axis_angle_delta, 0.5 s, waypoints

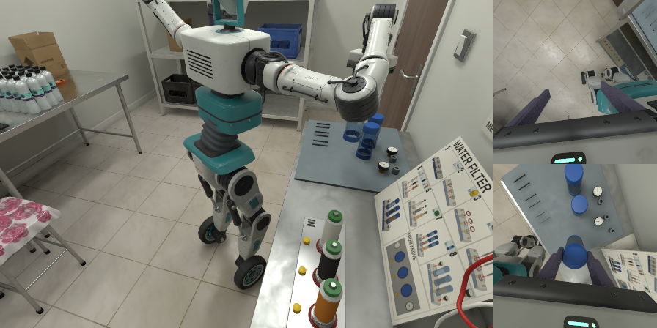R 274 -435 271, -1 1 -100, -1 -100 -1, 57. L 223 298 377, 0 0 -100, 0 -100 0, 128. Base. Camera -505 -840 633, 48 65 -59, 79 -62 -3

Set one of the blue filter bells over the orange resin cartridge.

right position: -9.7 -16.4 5.5; rotation: -0.01 0.01 1.00 28.9; gripper: 4.7
left position: 0.0 0.0 0.0; rotation: 0.63 -0.78 -0.04 0.1
base: 0.0 0.0 0.0
